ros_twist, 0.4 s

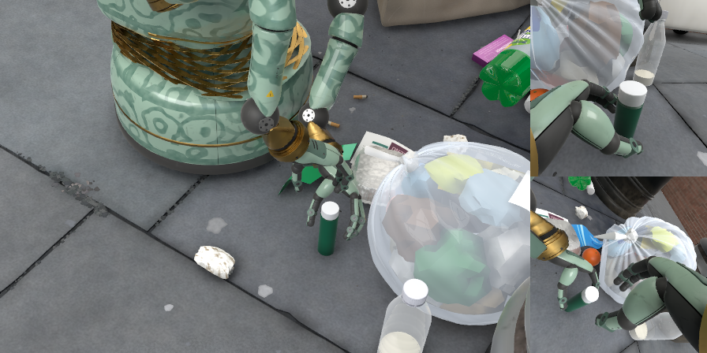R 367 -195 188, 0 0 -100, 75 66 0, 48, tips 13 9 105, 18 70 105, 4 70 105. L 382 -167 60, 13 -77 -62, -99 -17 0, 56, tips 12 -5 105, 18 -73 105, 3 -74 106. Camera 780 -954 1159, -38 55 -74, 82 57 1

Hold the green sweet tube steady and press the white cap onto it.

right_twist: {linear: {x: -0.042, y: -0.078, z: 0.063}, angular: {x: 0.00, y: 0.00, z: 0.00}}
right_gripper: {position: 0.049}
right_thumb: {thumb_x: 0.000, thumb_y: 0.000, thumb_z: 0.000}
right_index: {index_x: 0.000, index_y: 0.000, index_z: 0.000}
right_middle: {middle_x: 0.000, middle_y: 0.000, middle_z: 0.000}
left_twist: {linear: {x: -0.027, y: 0.106, z: 0.041}, angular: {x: 0.00, y: 0.00, z: 0.00}}
left_gripper: {position: 0.061}
left_thumb: {thumb_x: 0.002, thumb_y: 0.002, thumb_z: 0.000}
left_index: {index_x: 0.000, index_y: 0.000, index_z: 0.000}
left_middle: {middle_x: 0.000, middle_y: 0.000, middle_z: 0.000}
